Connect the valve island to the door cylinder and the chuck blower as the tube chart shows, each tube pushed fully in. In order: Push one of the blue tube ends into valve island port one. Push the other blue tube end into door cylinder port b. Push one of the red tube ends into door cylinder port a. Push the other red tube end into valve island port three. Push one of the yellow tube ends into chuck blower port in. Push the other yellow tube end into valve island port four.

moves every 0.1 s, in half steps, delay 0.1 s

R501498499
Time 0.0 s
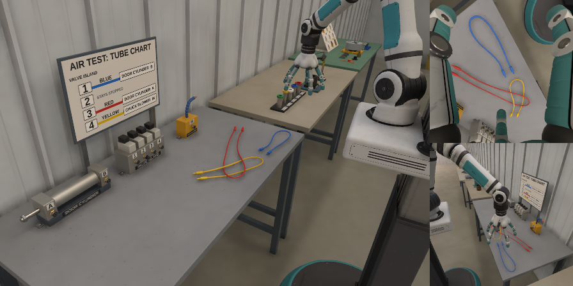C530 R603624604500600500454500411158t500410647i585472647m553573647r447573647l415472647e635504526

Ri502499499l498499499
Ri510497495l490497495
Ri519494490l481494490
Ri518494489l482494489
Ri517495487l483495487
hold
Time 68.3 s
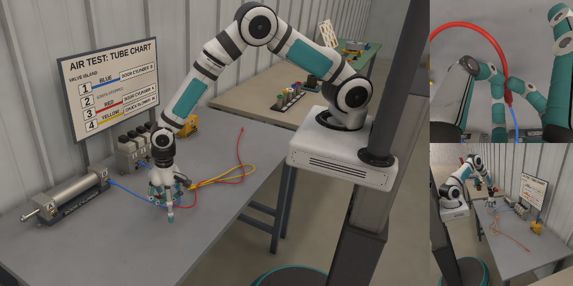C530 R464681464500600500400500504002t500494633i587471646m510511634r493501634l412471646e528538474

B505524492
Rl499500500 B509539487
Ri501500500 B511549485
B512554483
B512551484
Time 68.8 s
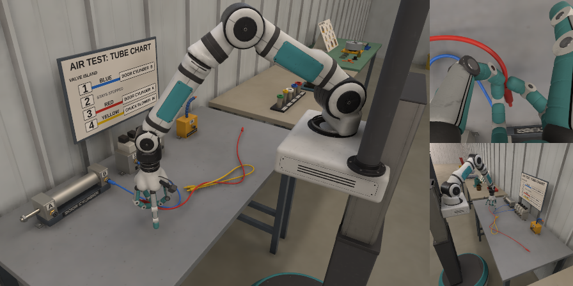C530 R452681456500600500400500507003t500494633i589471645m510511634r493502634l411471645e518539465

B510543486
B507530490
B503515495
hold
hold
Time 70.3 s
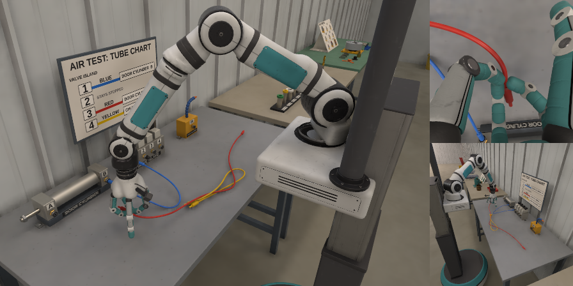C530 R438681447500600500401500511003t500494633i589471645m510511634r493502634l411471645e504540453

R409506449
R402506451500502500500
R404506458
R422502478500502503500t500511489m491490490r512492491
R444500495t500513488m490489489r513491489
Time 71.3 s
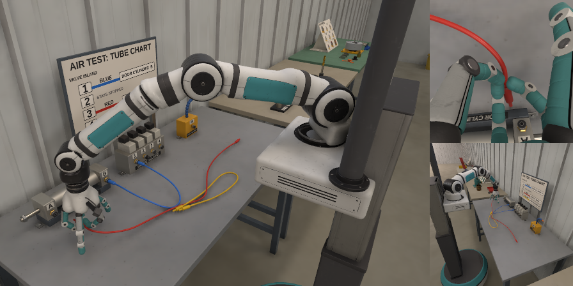C530 R408683435500600500401500513002t500494633i588471646m510511634r493501634l413471646e494567447

Ri501500499
Rl499500500
R495502503500500503500
R474512509502500513500
R456518515504500520500
R452518517505500522500t500510491r511493492
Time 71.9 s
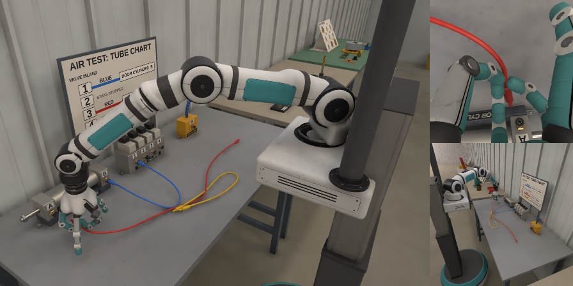C530 R403685436494600501401494513003t500494633i588471645m510511634r493501634l411471645e494568447

R459514518503502521500t500512488i501500500m491490489r512492490
R469508515503502515500t500514487m489488488r514490488
R480502512501500511500
R492498506t500511490i498500501m492491491r511493492l502501501
Rt500510491m492492492r511494493l501500500
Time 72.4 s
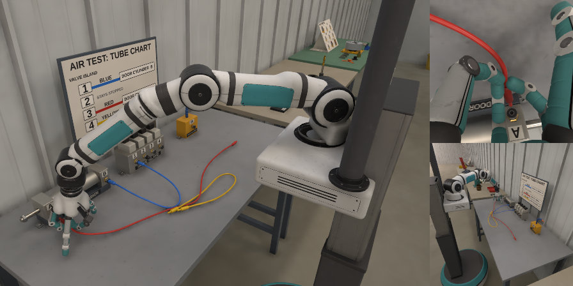C530 R393689439481598503403481513002t500494633i589471645m510510634r493501634l411471645e493574448

R503496503502500501500i499500500
Rl499500499
hold
Ri501500500
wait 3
R497490503500502500500
R492486506
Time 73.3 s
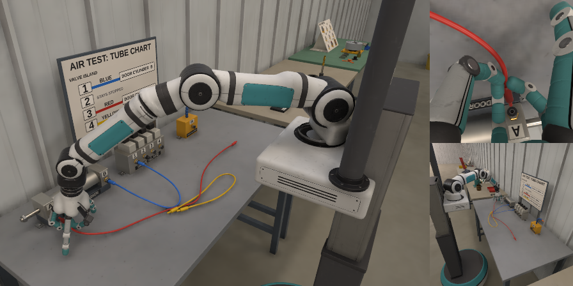C530 R393689440480598504403480513002t500494634i589471645m510510634r493501635l412472645e493574448

R492490509
R495496506
R496500505
R496500505
R498500506
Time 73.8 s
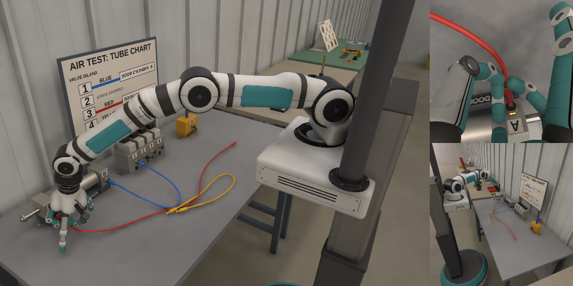C530 R391687441480598504403480513002t500494634i589471646m510510634r493501635l411472645e492576449

R498500506500500503500
R497498503502500504500
R497494503505500507500
R497490503508502512500
R499488504508502515500
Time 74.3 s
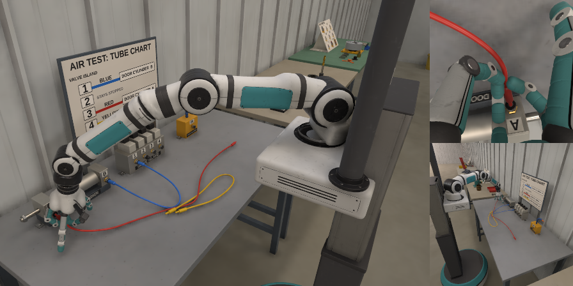C530 R389688442478597506403477513002t500494634i589471646m510510634r493501635l411472645e492577449

R499486504510500516500t500512489m491490490r512492491
R499488504510500516500t500514487m490489488r513491489l499499500
Rt500515485m489488486r514489487
R499494502502500504500t500517483m488486484r515488485
Rt500518481m487485483r516487483
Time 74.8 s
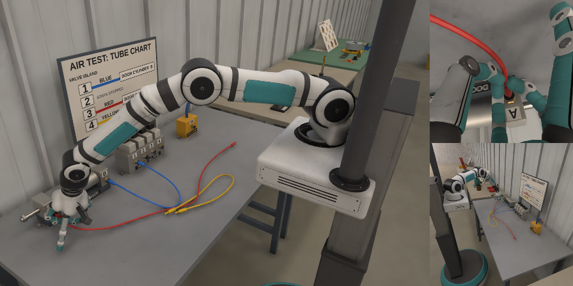C530 R389686443466593513407465511002t500494633i589471646m510510635r493501634l410471645e493569447

Rt500519480m487485482r517486482
R497494503
R495494506
R491494508
R491494508
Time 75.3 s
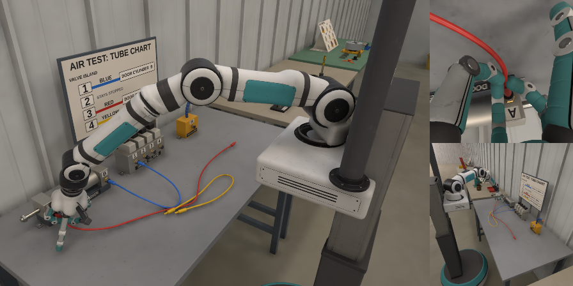C530 R388686443466593513407464511002t500494633i589471646m509510634r493501634l410471645e493570447

R491492508
R489492509
R489494509r517487483
R488494511
R488492511
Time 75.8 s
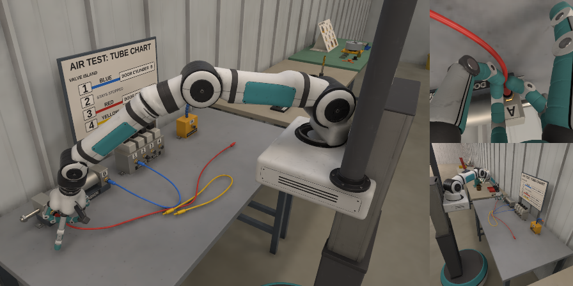C530 R387685443466593513407465511002t500494633i589471646m509509634r493500634l410471645e493572447

hold
hold
R504496501
R511498496
R508498499
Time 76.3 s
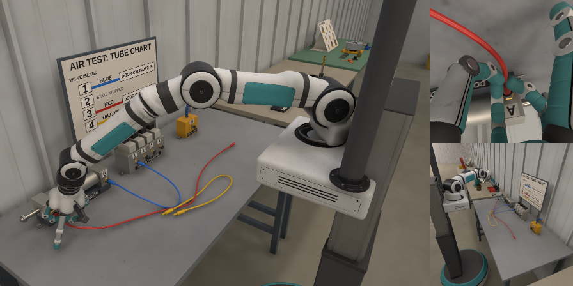C530 R386685444466593513407464511002t500494633i589471646m509509634r493500634l410471645e493572447

R503496503t500519481i501500499m487485483r516487484
Rt500513486i507498496m490489487r512492488l494498497
Rt500501495i515495491m495497494r504503496l485495491
Rt500492499i516494490m499502498r498512500l483495489
Rt500490500i513496491m500503498r498512500l486496490
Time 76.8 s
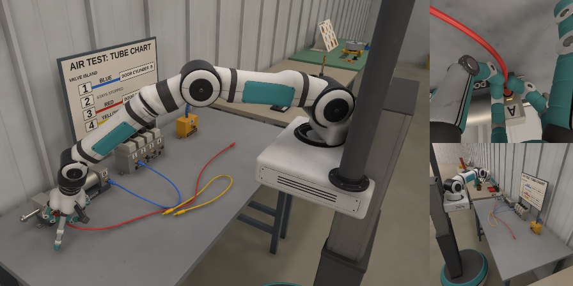C530 R386685444466593513407464511003t500494632i595469642m510510634r492501633l404469642e493571447

Rt500490502i510497492m498503499r497510501l489497491
Rt500494501i508498494m498502498r498509501
Rt500499501i505498496m498501499r500508502
Rt500499500m499503499r500509502
R504492498t500498500m500504499r500510502
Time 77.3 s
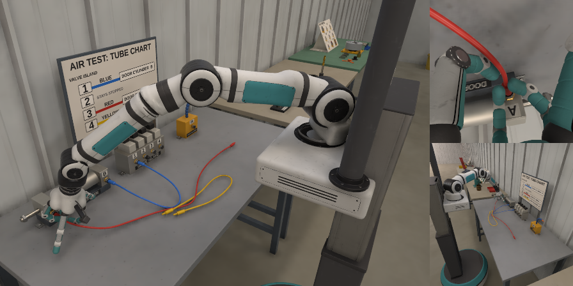C530 R387685444466593513407464511017t500483633i612464630m510513633r488511631l388464630e493571447

R508486496t500498500m500504499r501510502
R512472492t500496500m503506500r500511501
R518462491t500498500m502502501r499502500
R518452491t500495500m504503501r497500500
R516452493t500493500m505504501r496500500
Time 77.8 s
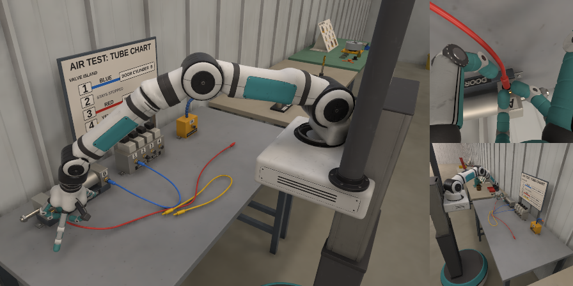C530 R389681443466593513407464511030t500479633i613463629m512519632r488523633l387464629e495565447

R510468495
hold
hold
R503498503
R507496504
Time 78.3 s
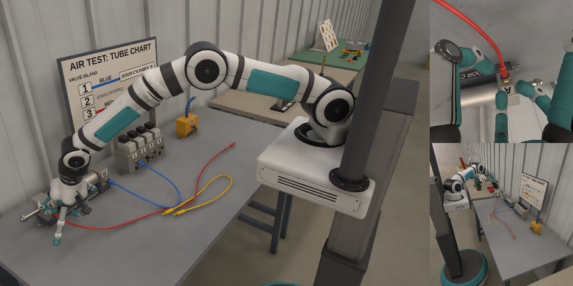C530 R390674441466593513407464511040t500472633i613463629m517523633r484523633l387464629e496559446

R529492512500506500500
R556488527500512497500
R579486552498518496500
R593490573497524495500
R596494584497528495500
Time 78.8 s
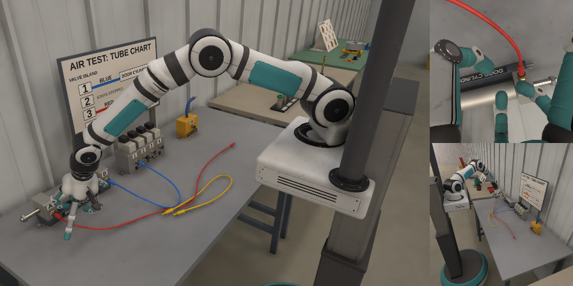C530 R400673448468594515408466519040t500472633i613463629m517523633r484523633l387464629e499550449

R595496589497528495500
R594496590495530493500
R593496592495532493500
R593498592495532493500
R591498593495534493500
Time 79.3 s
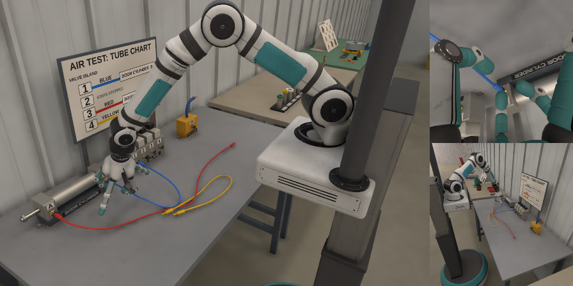C530 R425672472477596519415471544040t500472633i613463629m517523633r484523633l387464629e507535460

R591498593495536493500
R591498593495536493500
R591500593494534495500
R590500595494536495500
R587500595493536496500
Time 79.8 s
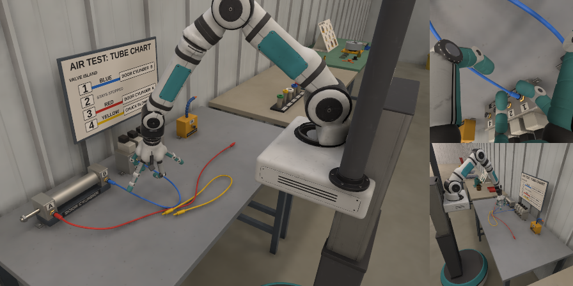C530 R449672497488598519432478570040t500472633i613463629m517523633r484523633l387464629e514528473

R589502594493536496500
R590502595493536496500
R589502596493536496500
R589502596494536498500
R589502596493534499500
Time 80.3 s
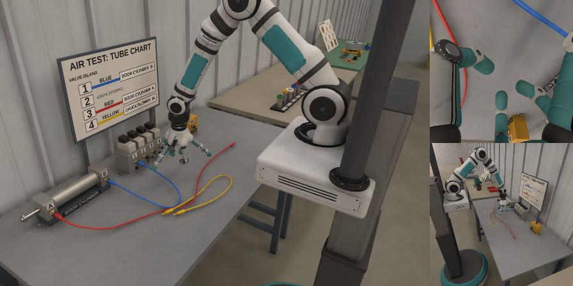C530 R472673523497599514459486590040t500472633i613463629m517523633r484523633l387464629e523525489

R589502596493534499500
R589504596493534499500
R589506596493532499500
R589506596494532500500
R589506596494530500500
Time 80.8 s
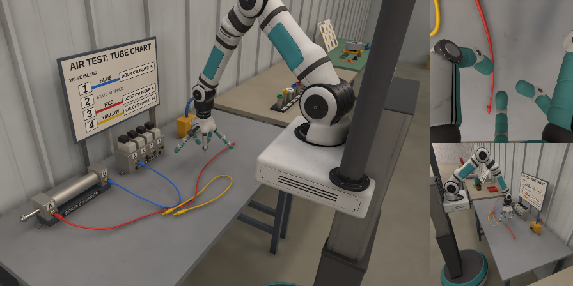C530 R495675549501600506489494599040t500472633i613463629m517523633r484523633l387464629e534526506

R589506594494528500500
R586508594496526502500
R581512587496524502500
R564514570497520500500
R545514549500514500500
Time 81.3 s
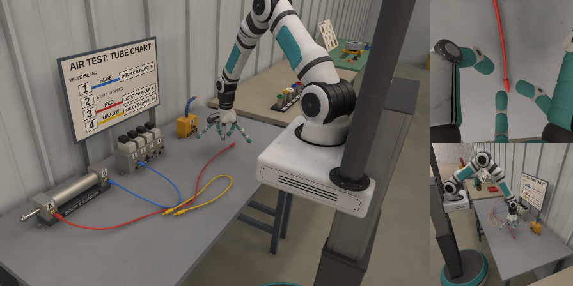C530 R518677575500600500515500599040t500472633i613463629m517523633r484523633l387464629e546532521

R523508522
hold
hold
R500498497500500500500
hold
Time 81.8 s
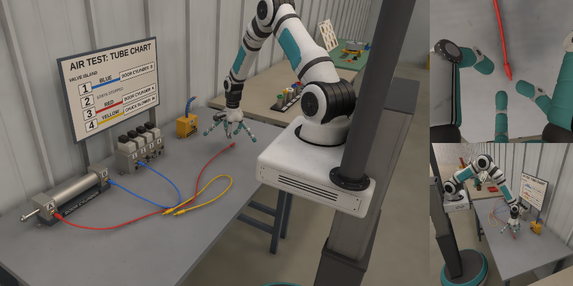C530 R523680581500600500521500598040t500472633i613463629m517523633r484523633l387464629e549535525

hold
hold
R501498498
hold
R500498497
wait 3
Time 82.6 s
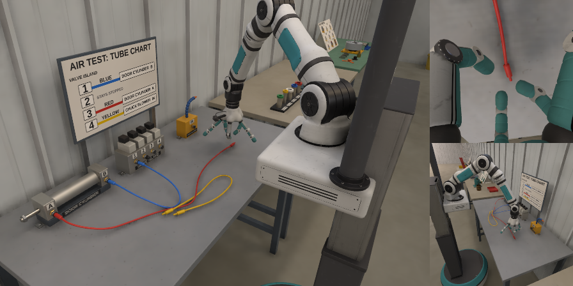C530 R523680581500600500521500598040t500472633i613463629m517523633r484523633l387464629e549536525

R499494473500484500500
R497488448500464500500
R497486426500446500500
R496490418500436500500
R496494415500430500500
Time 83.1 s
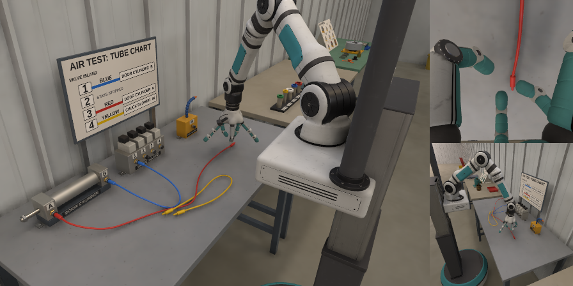C530 R523678570500600500491500600040t500472633i613463629m517523633r484523633l387464629e549531521

R496496418500428500500
R496496421500428500500
R495496422498430499500
R495498422498430499500
R496500421499428502500
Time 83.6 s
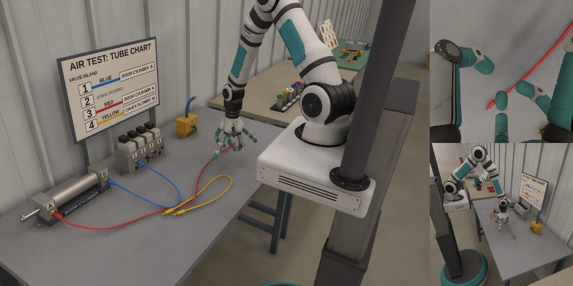C530 R521677548501600500432500573040t500472633i613463629m517523633r484523633l387464629e546523512

R497502416499430502500
R496504418500434500500
R497508429500448500500
R499510449500464500500
R499508473499480502500
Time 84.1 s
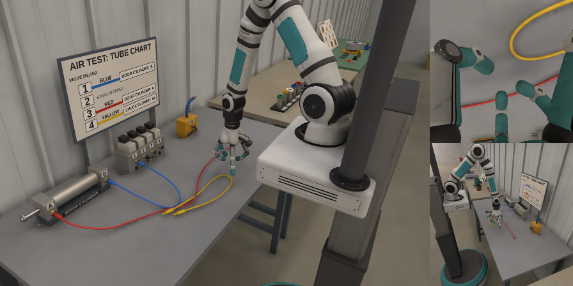C530 R521679528500600501403500524040t500472633i613463629m517523633r484523633l387464629e542519504

R502502491
hold
R503498500
R501504498500502500500
R503526497500506500500
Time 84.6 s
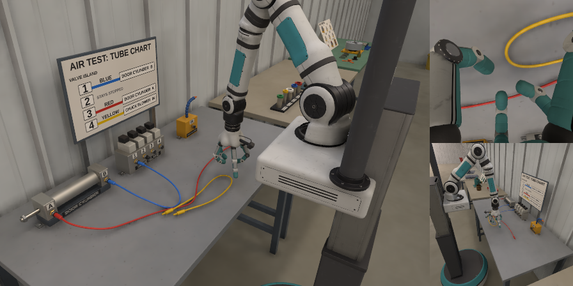C530 R520680526500600500402500519040t500472633i613463629m517523633r484523633l387464629e541519503

R501550496500512500500
R501562496498512499500
R503558497500510500500
R504544498
R504530498
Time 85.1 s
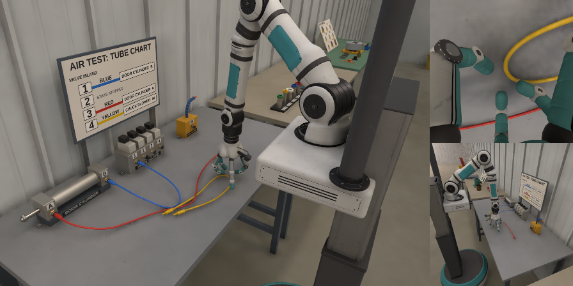C530 R520693525500600500404500527040t500472633i613463629m517523633r484523633l387464629e534529510

R501516498500500500500
hold
hold
hold
R503502500
R503504500t500503500m498498500r501498500
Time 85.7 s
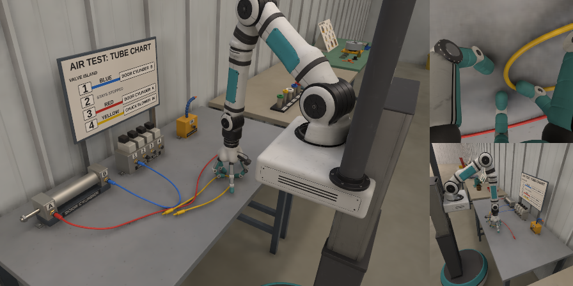C530 R521696525500600500404500527040t500472633i613463629m517523633r484523633l387464629e532533512

Rt500506500m497496500r503495500
Rm497496500
Rt500505500m497496500r503496500
Rt500504500m497496500r503496500
Rt500504500m497496500r503496500
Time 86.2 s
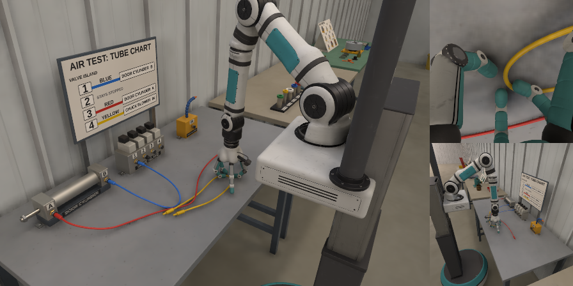C530 R521697525500600500404500527028t500479633i613463629m513518633r487518633l387464629e532534513

Rt500504500m497496500r503496500
Rt500505500m497496500r503496500
Rt500505500m497496500r503496500
Rt500505500m497496500r503496500
Rt500505500m497496500r503496500
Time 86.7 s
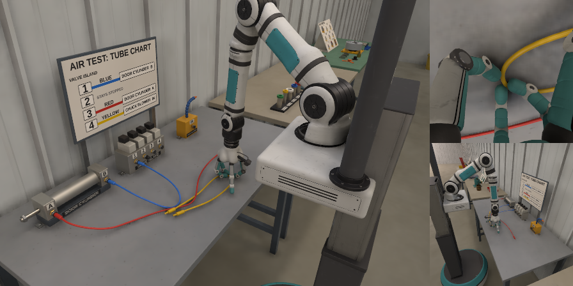C530 R521697525500600500404500527014t500486633i613463629m510513633r491512633l387464629e532534513

Rt500506499m496496499r504496499
R501502498t500506499m496495499r504495499
Rt500506499m495495499r504495499
Rt500505496m496497496r504496496l501500501
R503504500t500513489i497501502m491490490r509490490l504501504
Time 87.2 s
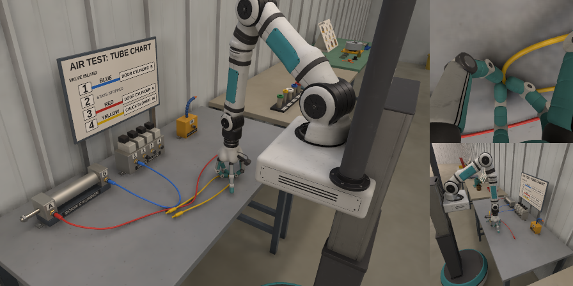C530 R520696525500600500404500527008t500490635i613463629m509510635r491510635l387464629e532533512

Rt500519482i495502505m488485484r513485484l506502505
Rt500521480i494502505m487483482r514483482l506502505
Rt500520481i494502505l506502505
R503494500t500516484i494502505m487485484r513487484l506502505
R503486500t500516484i494502505r511491487
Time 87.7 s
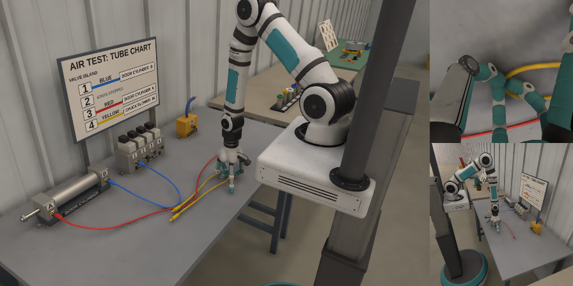C530 R520697525500600500404500527000t500495631i607465634m508509633r494502630l393466634e532534512

Ri494502505l506502505
Ri495502503l506502504
R500498500i498501502l504501503
hold
hold
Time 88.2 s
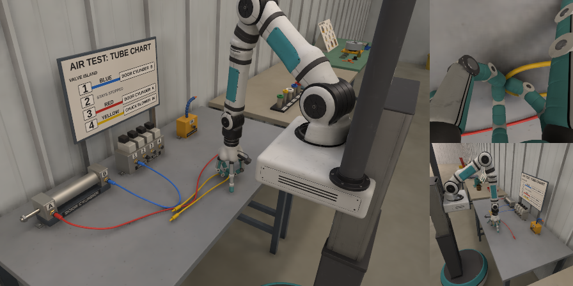C530 R521695525500600500404500527000t500495631i599468640m508509633r493502630l400468640e533532512

R517492523l501500500
R535486548i499500500
R547486569i499500501l499500499
R553490579i498501501
R555492583i497501502
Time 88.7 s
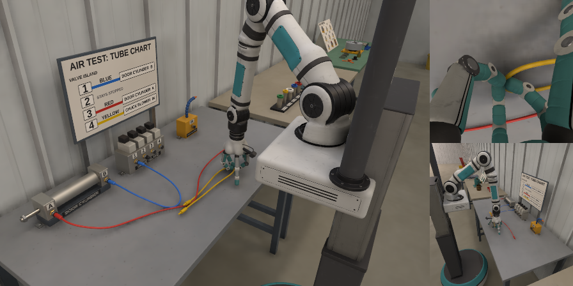C530 R527693536500600499404500527000t500495631i599468640m507509633r493503630l405469643e539531516

R555494583i498501501
R555496583i497501501
R555496583
R555498583i497501502
R555498583i495501502
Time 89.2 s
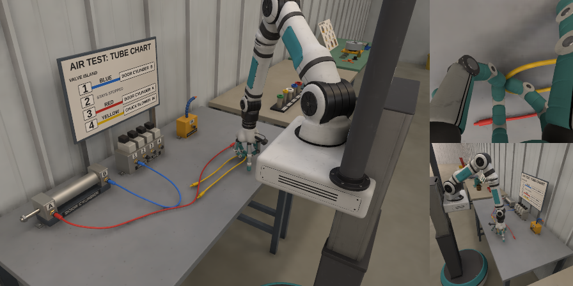C530 R542692559500600499404500527000t500495631i594470643m507509633r493502630l405469643e553533525

R555500583i496501502
R555500583
R554502582i498501501
R554504582
R555506581
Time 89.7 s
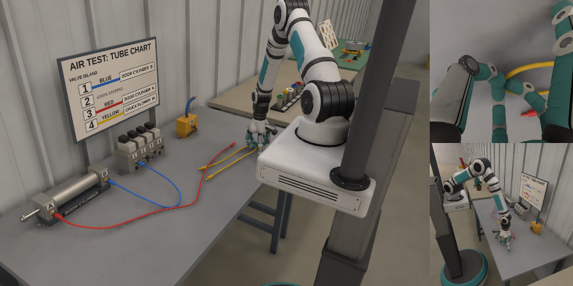C530 R556692583500600499404500527000t500495631i590471645m507509633r493502630l405469643e564540533

R553508579
R544508566
R532510548
R519506524
Ri497500501
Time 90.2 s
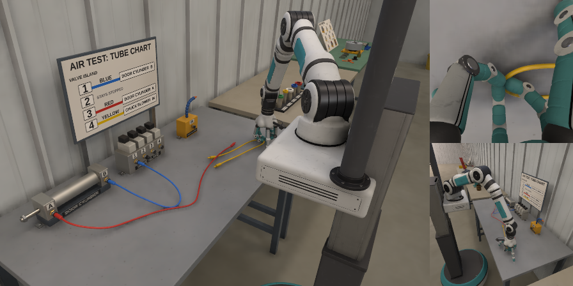C530 R567695600500600499404500527000t500495631i594471643m507509633r493502630l405469643e572550540

hold
hold
Rt500515485i496500502m488485485r510491488l497498498
R501502498t500510491i502497498m491489490r508494493l492497494
R501494498t500498498i507496495m497497497r501503500l487495491
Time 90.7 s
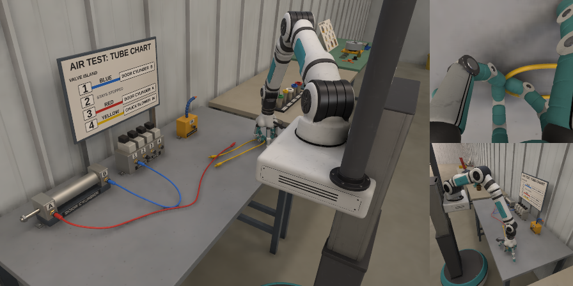C530 R567695601501600500404501528000t500495631i594471643m508509633r493502630l404469643e572551540

R501482498t500496501i515493489m498499499r500505502l484495487
R500458497t500492501m500502499r498508502l486495488
R501440496t500489501m503505499r496512502l491497492
R500430497t500489500i505499496m506508498r495516502
R500432497t500490500i504499497m507509499r494514501
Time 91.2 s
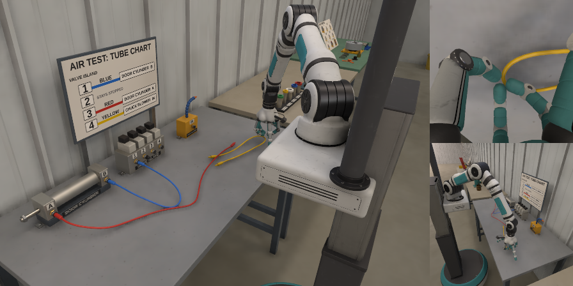C530 R567686601500600500404500527015t500484632i609464632m509512632r490511632l389464631e573545537

R500456497t500490501m507509501r494509501
hold
Rt500496500
hold
R497498495502504501500
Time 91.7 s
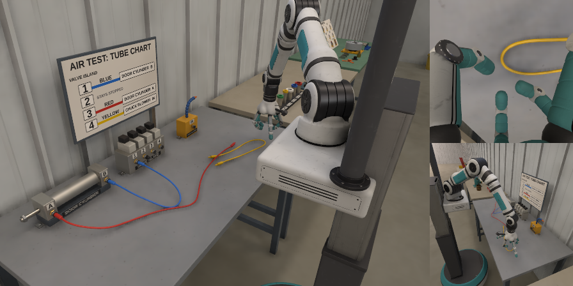C530 R567678601500600500404500527039t500473633i613463629m516522633r484523633l388463630e573539534

R478494486500518500500
R454492477500536500500
R434492470500554500500
R426492463500568500500
R425492465500574500500
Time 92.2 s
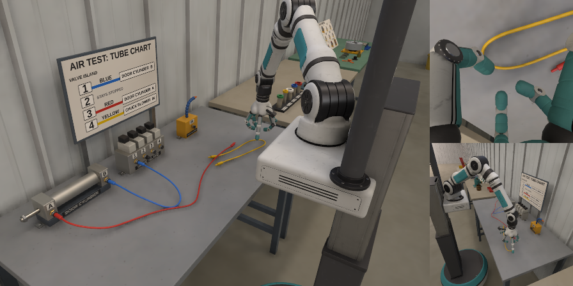C530 R556677596500600500417500556040t500472633i613463629m516523633r484523633l387463629e568537532

R428494465500574500500
R428494465500574500500
R428496465500576500500
R425500465502574501500
R426504463500570503500
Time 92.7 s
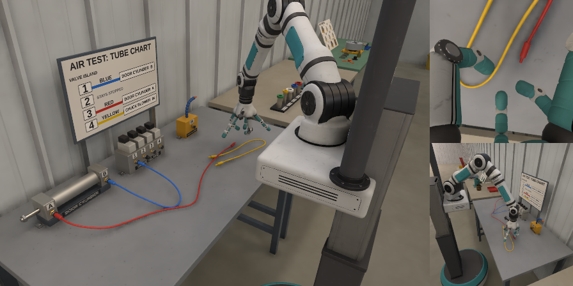C530 R536677587501600500473500596040t500472633i613463629m516523633r484523633l387463629e558534527

R439510469499558502500
R458516478500542500500
R479512488502522501500
hold
R501498498
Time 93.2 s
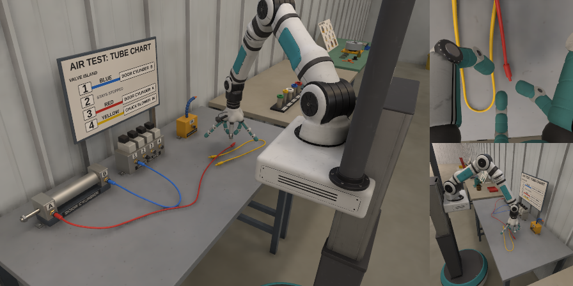C530 R524680581500600500511500599040t500472633i613463629m516523633r484523633l387463629e550535525

hold
R500502500500502500500
R502524501500510500500
R502550501500520500500
R504562501500520500500
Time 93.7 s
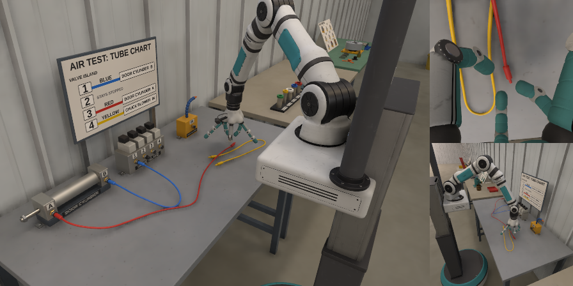C530 R524683581500600500516500599040t500472633i613463629m516523633r484523633l387463629e549537526

R502558501500516500500
R503546500
R501532498
hold
R501502498
